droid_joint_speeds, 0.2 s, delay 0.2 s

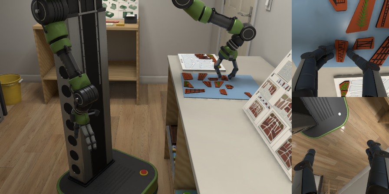R joints 2 -26 58 8 -63 13, 58 -218 650, 12 -9 -99, 94 -32 14, 126, tips 0 -75 146, 12 74 147, -12 74 147. L joints 24 24 47 -2 -110 -3, 469 399 842, 0 0 -100, -93 -36 0, 31, tips 0 25 146, 12 -24 147, -12 -23 147. Torso joints 804. Base. Camera 804 -941 1347, -46 77 -43, 85 52 1

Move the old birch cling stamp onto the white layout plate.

[-0.01, 0.01, 0.00, 0.01, -0.01, 0.01, 0.00, 0.000, 0.000, 0.000, 0.000, 0.000, 0.000, 0.000, 0.000, 0.000, 0.00, 0.02, -0.03, 0.00, 0.01, 0.00, 0.75, 0.000, 0.000, 0.000, 0.000, 0.000, 0.000, 0.000, 0.000, 0.000, 0.000, 0.000, 0.000, 0.00]
